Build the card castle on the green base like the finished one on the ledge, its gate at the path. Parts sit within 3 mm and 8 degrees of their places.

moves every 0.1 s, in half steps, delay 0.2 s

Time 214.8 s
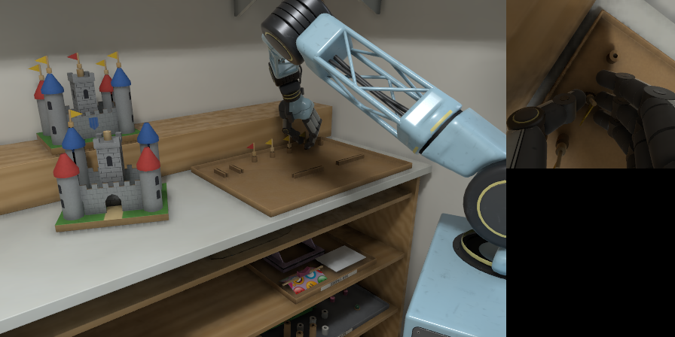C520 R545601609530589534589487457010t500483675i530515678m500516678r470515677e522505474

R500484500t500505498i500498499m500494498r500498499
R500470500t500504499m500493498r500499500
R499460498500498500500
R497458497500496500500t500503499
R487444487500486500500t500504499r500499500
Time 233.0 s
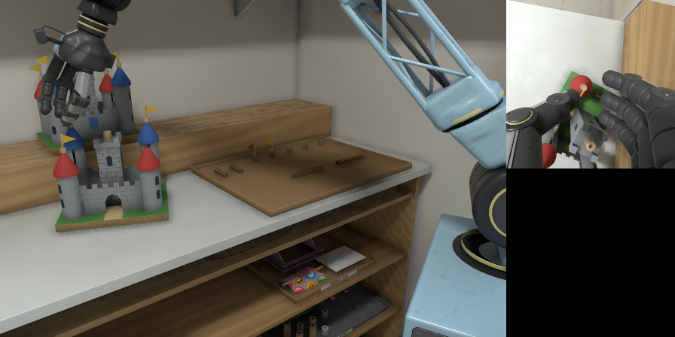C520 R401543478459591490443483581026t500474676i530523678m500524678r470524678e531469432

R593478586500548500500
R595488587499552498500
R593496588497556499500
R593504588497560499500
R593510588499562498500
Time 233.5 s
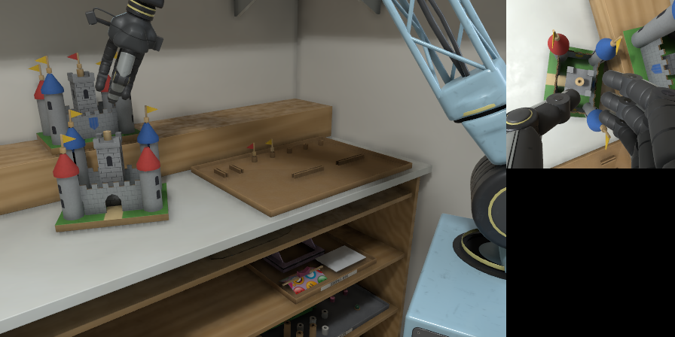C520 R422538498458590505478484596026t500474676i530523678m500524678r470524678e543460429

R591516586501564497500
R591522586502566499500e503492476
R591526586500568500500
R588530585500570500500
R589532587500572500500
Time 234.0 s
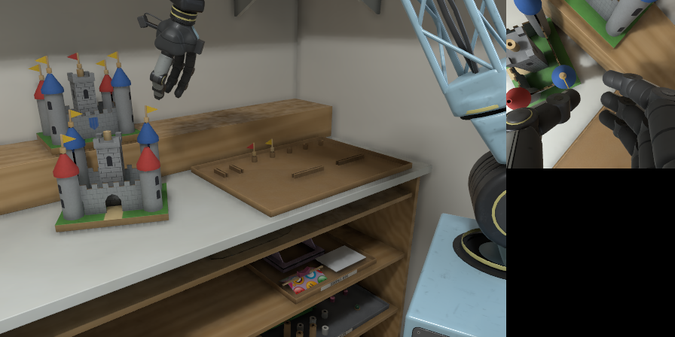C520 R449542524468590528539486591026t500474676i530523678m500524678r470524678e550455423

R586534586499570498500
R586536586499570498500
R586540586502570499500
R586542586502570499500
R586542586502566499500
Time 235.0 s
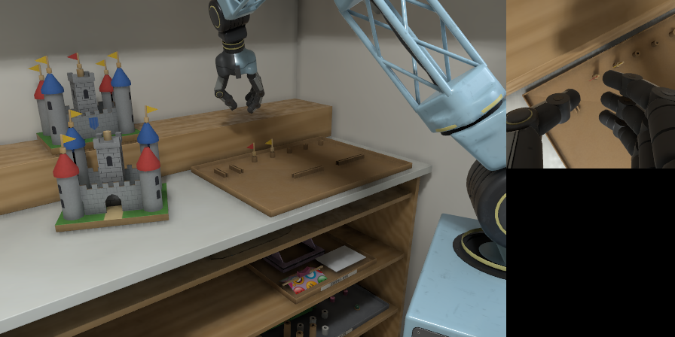C520 R493561566510591540599488501026t500474676i530523678m500524678r470524678e529470432

R578560578502546499500
R561570560502538499500
R540576540502528499500
R521568519
R508552506500504500500
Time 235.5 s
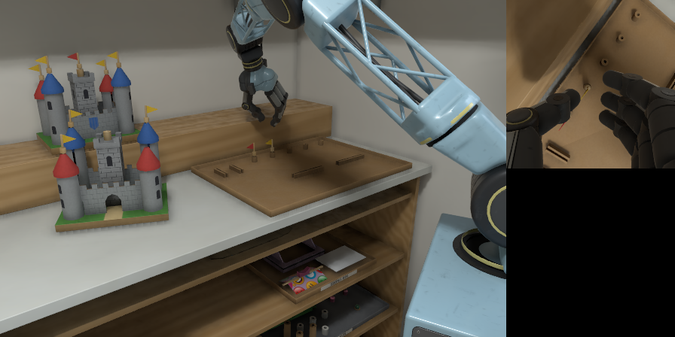C520 R513577585526591533591488460026t500474676i530523678m500524678r470524678e519487450

R502528499
hold
hold
hold
R500514500503500497500
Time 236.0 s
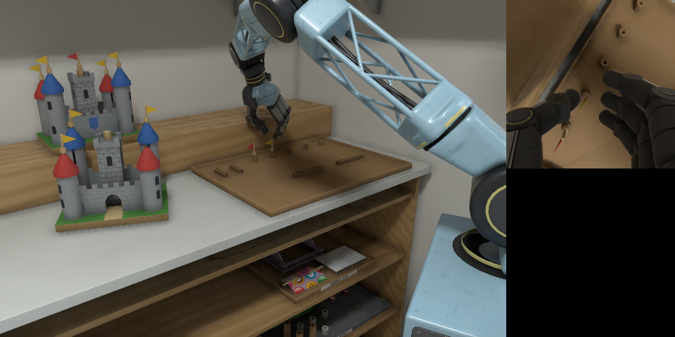C520 R514586586527591532590488457026t500474676i530523678m500524678r470524678e517493454

R500528500505500496500
R497540499
R500542500501500497500
R500546500
R498546501
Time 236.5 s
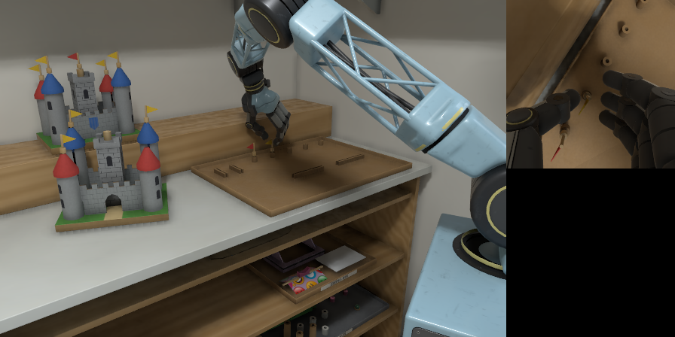C520 R514593587529589534589487457026t500474676i530523678m500524678r470524678e513496454

R500538500
R500528500
R499516498
hold
hold
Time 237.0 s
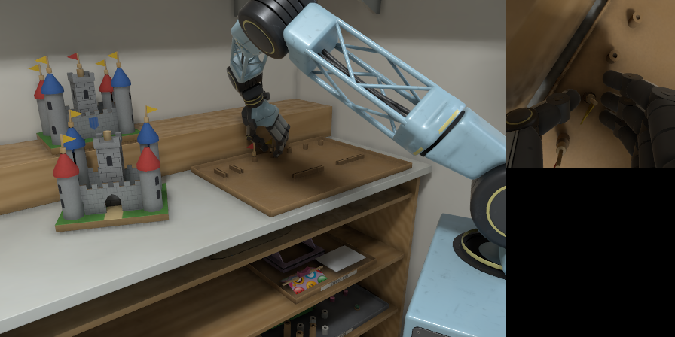C520 R514602587530589534589487457026t500474676i530523678m500524678r470524678e511500455

hold
Rt500503500i500497500m500497500r500497500
Rt500507500i500494500m500493500r500493500
Rt500505500i500491500m500494500r500495500
Rt500505500i500496500m500495500r500495500
Rt500505500i500496500m500495500r500495500
Rt500501500i500501500m500499500r500499500
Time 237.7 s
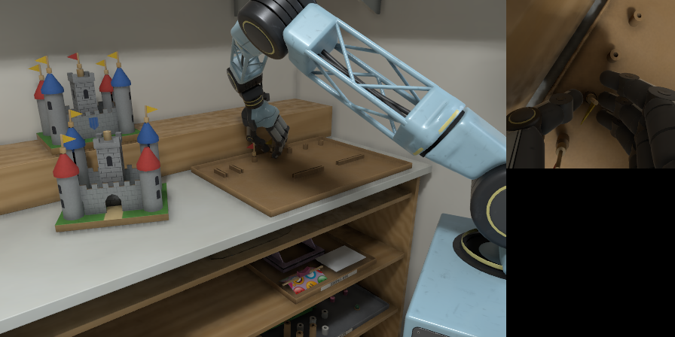C520 R514602586530589534589487457017t500479676i530518678m500519678r470519678e511500455

Rt500504499i500498500m500498500r500498500
Rt500506498i500496499m500497499r500498499
R502492499t500507498r500497499
R502478499t500506498i500496499m500495498r500497499
R500466500m500494498r500497499
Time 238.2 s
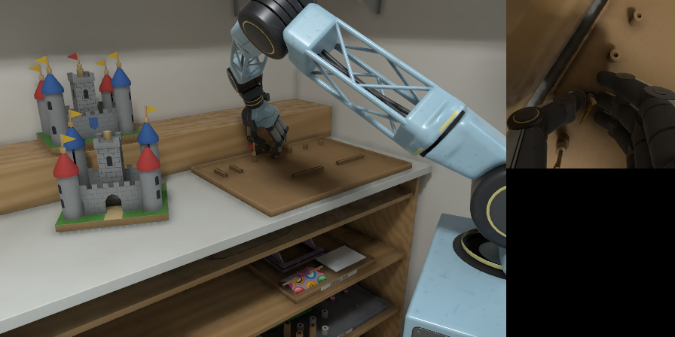C520 R514602586530589534589487457009t500484675i530514677m500516678r470515678e511500455

R500460500500498500500i500498500m500493498
R495452491500490500500t500505498
R487440479500480500500
R474428458500468500500i500499500
R461420437500456500500
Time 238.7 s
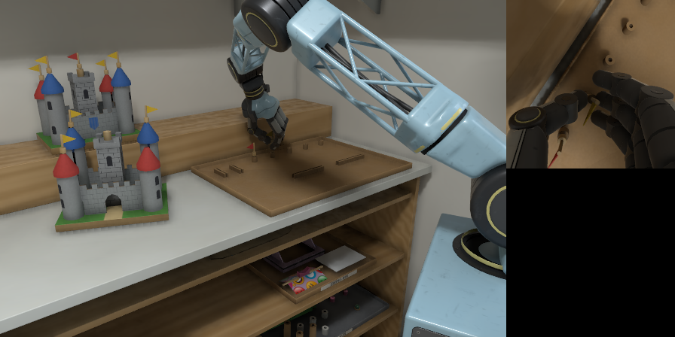C520 R514593586529589535590487459008t500485675i530511677m500516678r470512677e513496453

R451420421500448500500r500499500
R450426415498444501500e565408420
R448436418498440501500
R446442419498438501500
R448442418498436501500
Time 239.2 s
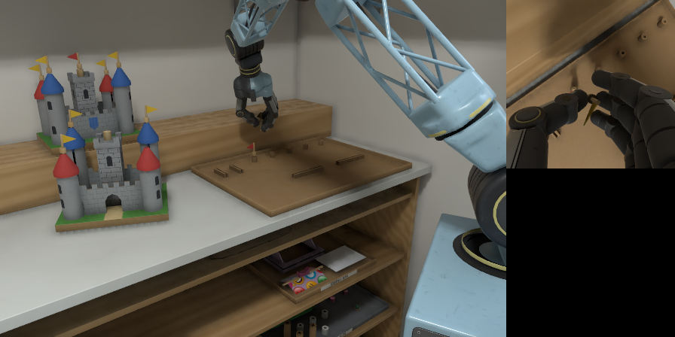C520 R503574570513589543599487498008t500485675i530510677m500516678r470511677e526474435

R446444417498432501500
R443442413498428501500
R439442410498426501500t500504499
R437442409497422499500
R437442409497420499500
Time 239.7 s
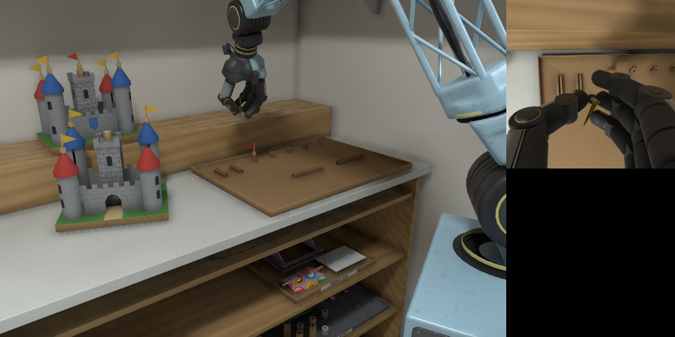C520 R489559548486589543583487554008t500485675i530510677m500516678r470511677e550455424

R435444410496420499500
R431446411496422501500t500503499r500501500
R429450410496422501500i500501500m500494498
R424460409496424499500
R422470408496426499500t500502499r500501501
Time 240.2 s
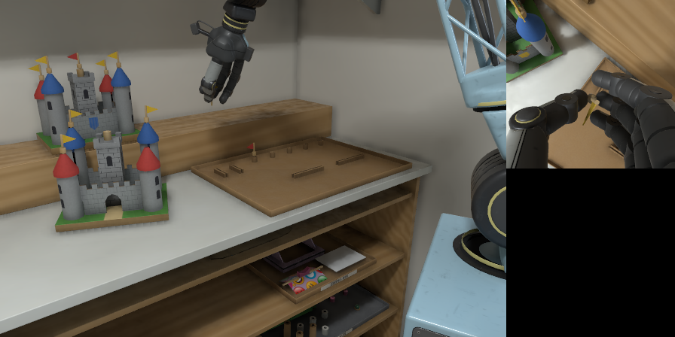C520 R471545524463590524528486595008t500485675i530510677m500516678r470511677e567448422

R419490404497430499500
R420504402498434501500t500503499m500493498
R422522403496440501500t500504499r500499500
R429536411496446499500m500494498
R447554433497456499500
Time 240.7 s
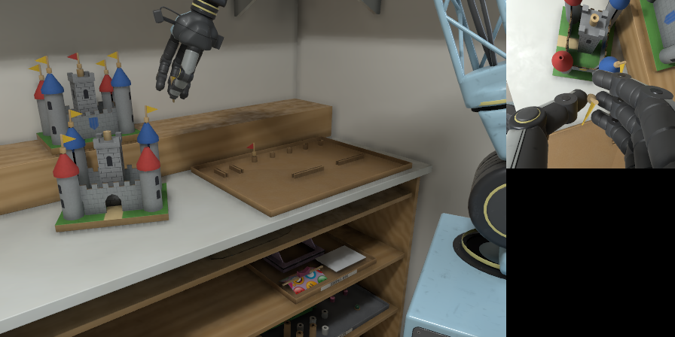C520 R451539498458591497465487593009t500484675i530511677m500516678r470512677e564450425

R463564457498468501500t500503499m500495498
R483564480498482501500t500502499r500501500
R496556495
R500534500t500501500i500501501m500496499
Rt500502499m500495498
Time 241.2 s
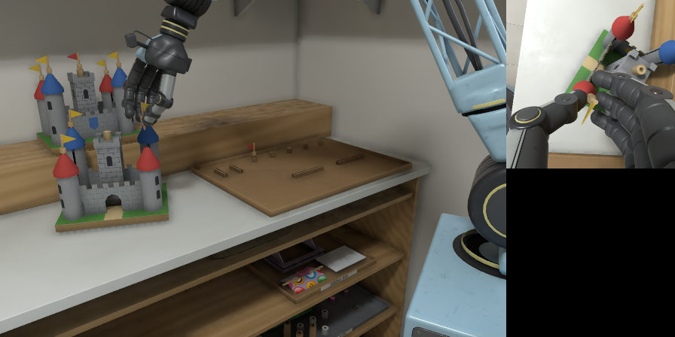C520 R439552483462591482435488575009t500484676i530511677m500516679r470512677e554455430

Rt500503499
hold
hold
R503508501497504499500
R503518501493506498500m500496499
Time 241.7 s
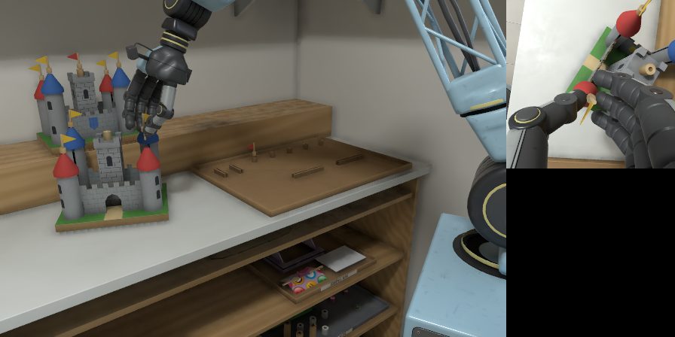C520 R439556483462591481435488575009t500483676i530512678m500515678r470512677e553455431

R501524502494506500500
R501524502
R502520499500502500500
R499518498t500502499
R497518499
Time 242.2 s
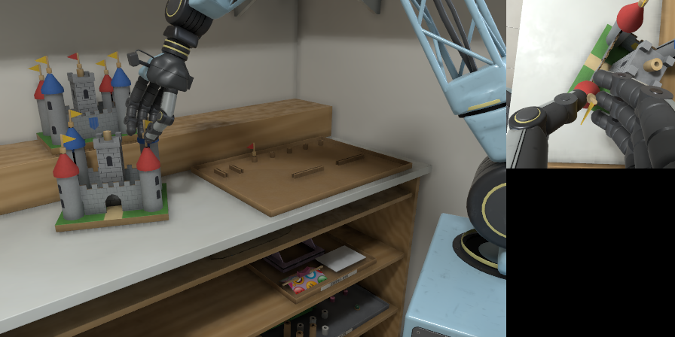C520 R439560483462590480438491578009t500483676i530512678m500516679r470512677e552456432

R500516500
R500512500
Rt500503499m500495498
hold
hold
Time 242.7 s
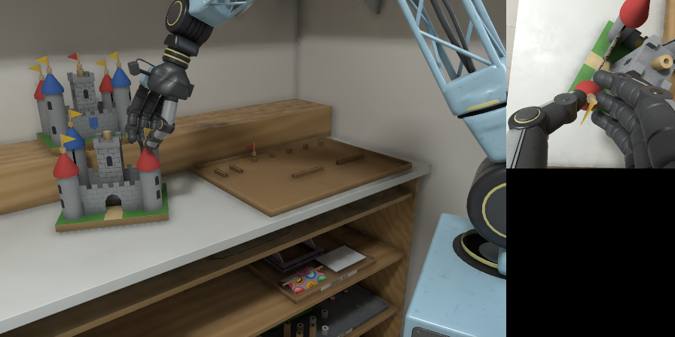C520 R439565483462590480438491578009t500483676i530512678m500516679r470512677e551457433

Rm500496499
Rt500501500m500499500
Rt500499500m500501500
Ri500501500r500501500
Rt500499500i500502500m500501500r500502500
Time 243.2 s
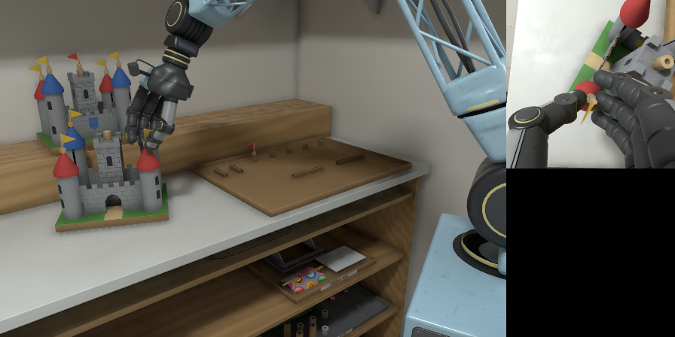C520 R439565483462590480438491578010t500483676i530512678m500516679r470512677e550457433

R500496500t500499500
R500480500t500497500i500504500m500503500r500503500
R502460499t500494500i500508500m500506500r500507500
R502440499t500492500i500510500m500507499r500509500
R501430502500502500500t500494500
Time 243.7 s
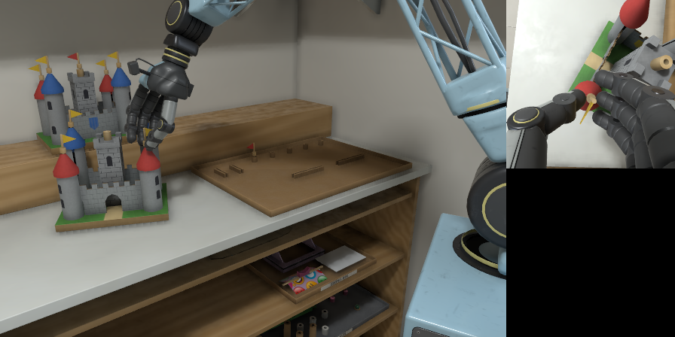C520 R439563483462590480438492578013t500481676i530514678m500518679r470514677e551457433

R506422513500512500500m500502500
R515420527500526500500r500502501
R532422553500542500500
R546434578500556500500
R557456597500564500500
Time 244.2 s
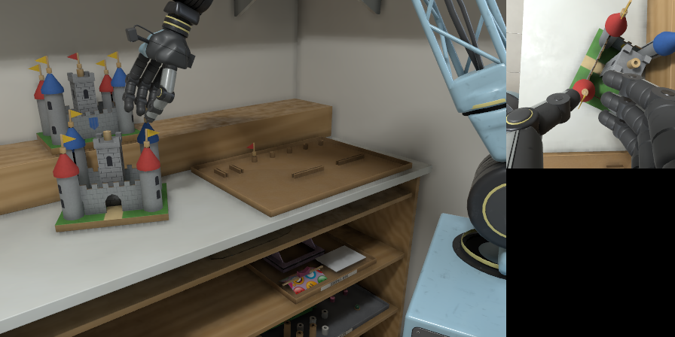C520 R441543487460590485448491585027t500474676i530524678m500524678r470524678e558452427

R560480602502570499500
R561506604502574499500e508494480
R562524600502578499500
R560534596502580499500
R558536595503580497500
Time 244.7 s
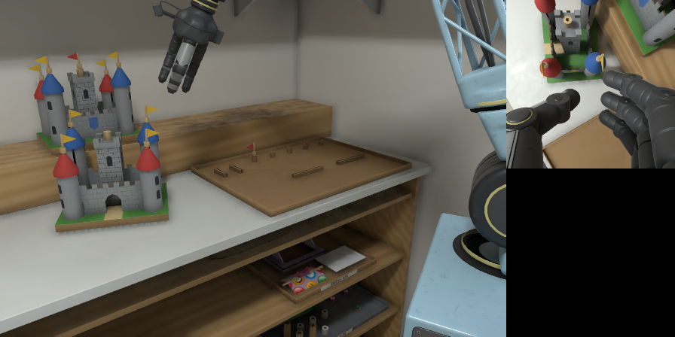C520 R455536510458590508500491600027t500474676i530524678m500524678r470524678e563450424

R555536593503580497500
R555538592503580497500
R555540592502580499500
R555542592501578497500
R555548593501578497500
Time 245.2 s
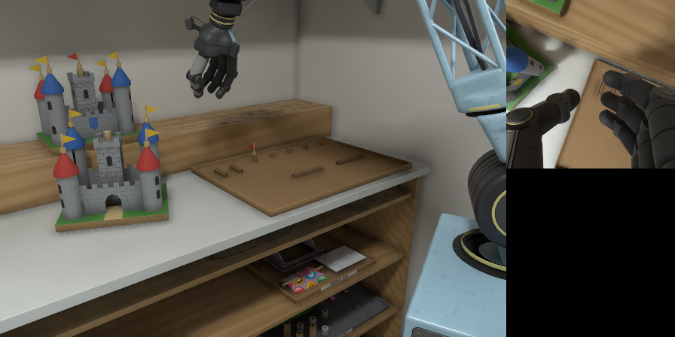C520 R472545537477591535570491571027t500474676i530524678m500524678r470524678e553454423

R558552595503580497500
R559558590501578497500
R559564586501572496500
R560574582501568496500
R555586573501564497500
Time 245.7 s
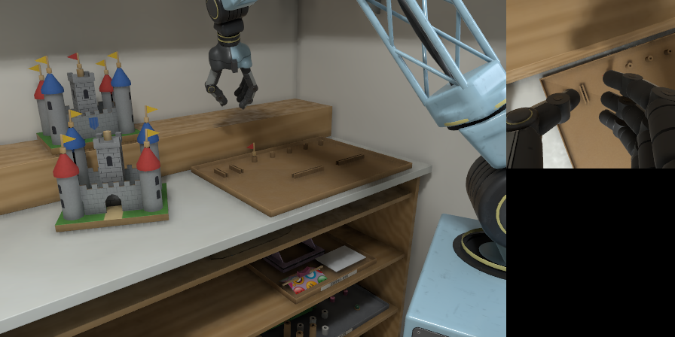C520 R486556559502591542598490516027t500474676i530524678m500524678r470524678e534466429

R543594554502554499500
R528594535502542499500
R514578517501524497500
R504558505500510500500
R502530499500502500500
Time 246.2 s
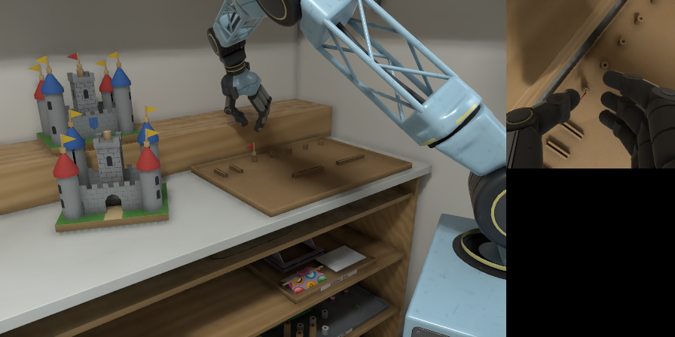C520 R499580575525591534592489462027t500474676i530524678m500524678r470524678e514490445

hold
R497502499
hold
R500500500
R500510500504502499500
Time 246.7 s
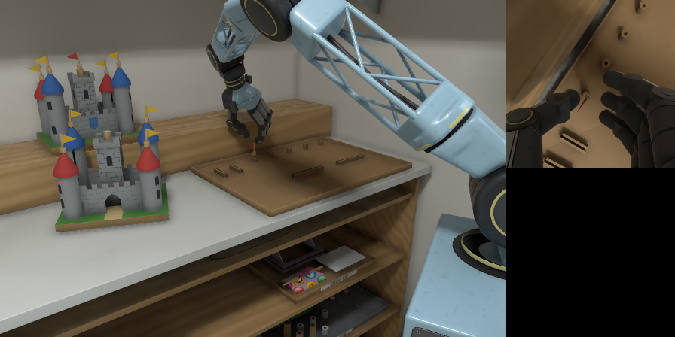C520 R499586575526591533591488460027t500474676i530524678m500524678r470524678e512492445

R500524500505506496500
R499538498
R500546500501502497500
R502546499
R499546498
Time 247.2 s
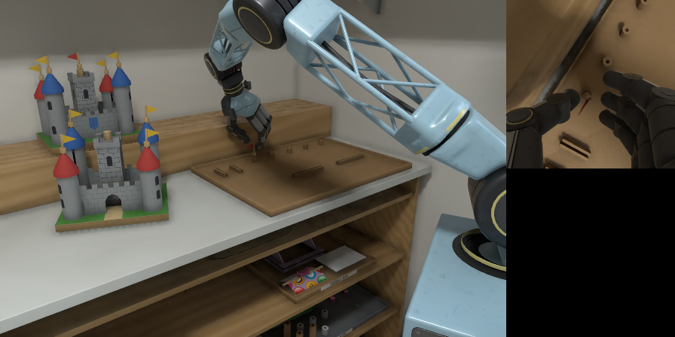C520 R499592576529589534590488457027t500474676i530524678m500524678r470524678e510495445

R500540500
R500530500
R500516500
hold
hold
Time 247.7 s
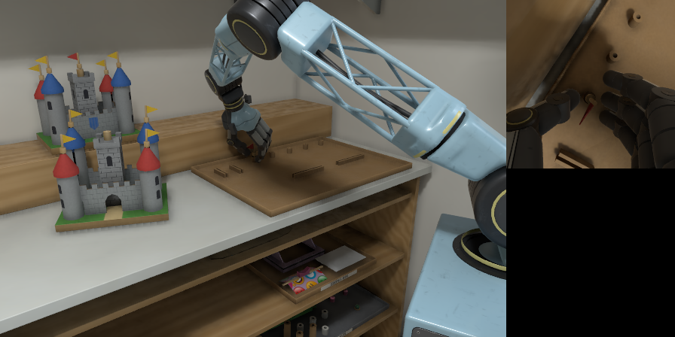C520 R499602575529589535589487457027t500474676i530524678m500524678r470524678e507500446

hold
Rt500504500i500497500m500496500r500496500
R500500500t500505500i500494500m500494500r500494500
Rt500505500i500491500m500494500
Rt500505500i500495500m500494500r500494500
Rt500505500i500495500m500495500r500495500
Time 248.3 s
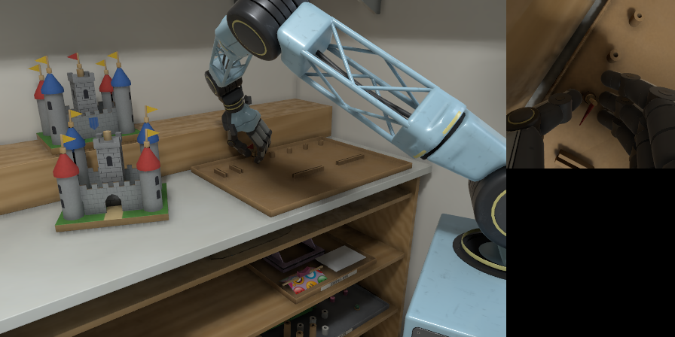C520 R499602575529589535590487457020t500477676i530520678m500520678r470520678e507500446

Rt500501500i500499500m500499500r500499500
Rt500504499i500498500m500498499r500498499
Rt500506498i500497499m500496499r500497499
Rt500508497i500495499m500495498r500496499
Rm500495498
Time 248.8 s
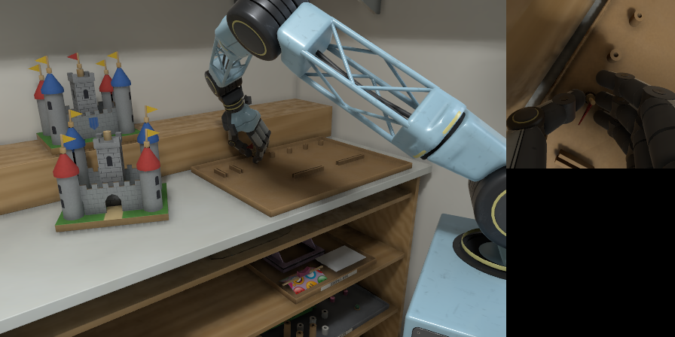C520 R499602575529589535590487457010t500482676i530514678m500516678r470515678e507500446

R500492500m500494498r500497499
R500480500
R500466500m500493498
R500460500500498500500
R497452497500492500500
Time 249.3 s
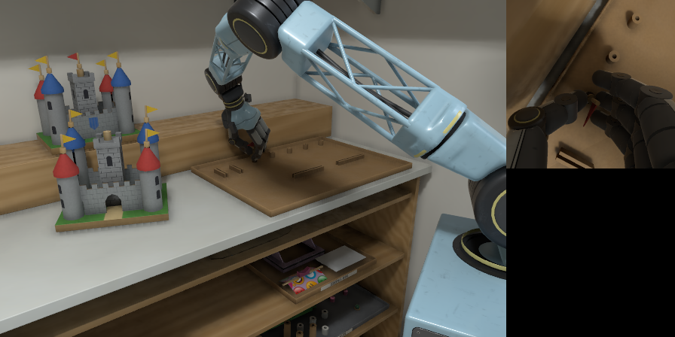C520 R499599576529589535590487457008t500484675i530510677m500516678r470511677e507498446

R493436492500482500500
R486416483500468500500
R474400471500456500500
R459396457498446501500
R444400443498438501500
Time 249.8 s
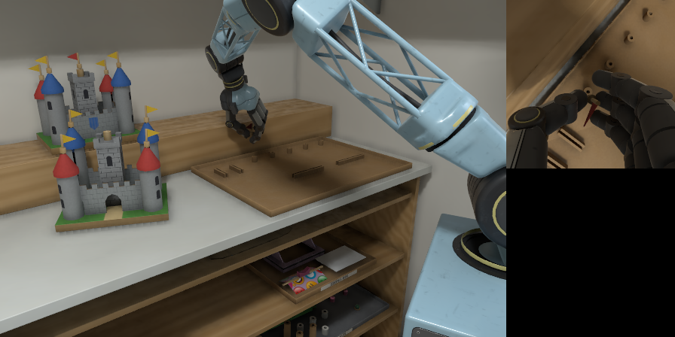C520 R496580572521589540597487478008t500484675i530510677m500516679r470511677e516485439

R435410435498434501500
R429420430498430501500
R424428428498426501500
R424432426498424501500
R421436425498422501500
